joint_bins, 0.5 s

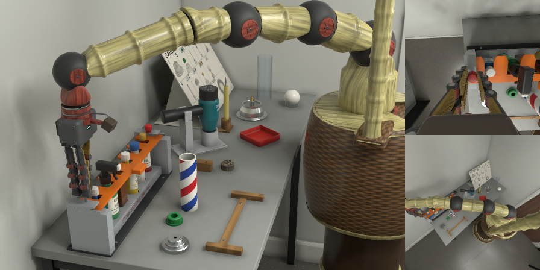R joints -55 66 6 29 0 78 45, 519 702 178, 0 1 -100, 17 -98 -1, 20. Torso joints 255. Camera -294 1675 874, 42 -81 -42, -89 -45 -2

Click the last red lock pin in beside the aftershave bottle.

128 131 128 127 128 126 128 0 128
